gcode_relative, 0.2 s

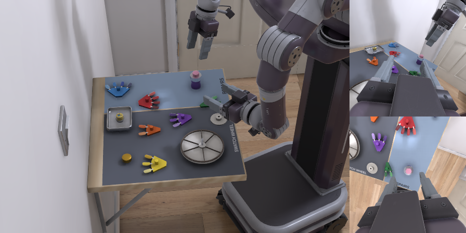R 326 -155 154, 25 4 -97, 12 -99 0, 60. L 371 53 143, 27 -95 -13, -96 -27 0, 70. Base. Camera 990 1103 1244, -30 -65 -70, -90 44 -3

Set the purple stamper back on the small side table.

M2
